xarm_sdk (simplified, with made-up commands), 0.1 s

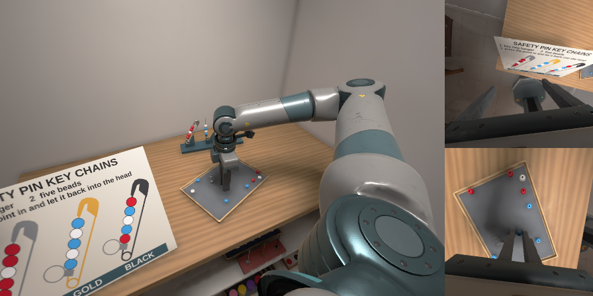R 455 -455 849, 0 0 -100, -85 52 0, 21. L 514 94 1172, 0 0 -100, 0 -100 0, 128. Base. Head -48 37. Camera 113 -66 1403, 54 -59 -60, -74 -67 0
right.set_servo_cartesian([454.6, -454.6, 849.1, 179.9, 0.1, -121.4])
right.set_gripper_position(139)
left.set_servo_cartesian([514.1, 94.4, 1171.7, -179.9, 0.1, 0.1])
left.set_gripper_position(850)
base.move(0.0, 0.0, 0.0)
head.move(-47.6, 36.9)

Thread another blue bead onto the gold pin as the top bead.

right.set_servo_cartesian([455.0, -454.6, 838.3, 180.0, 0.1, -121.4])
left.set_servo_cartesian([514.3, 94.3, 1171.6, -180.0, 0.1, 0.1])
base.move(0.0, -0.1, 0.0)
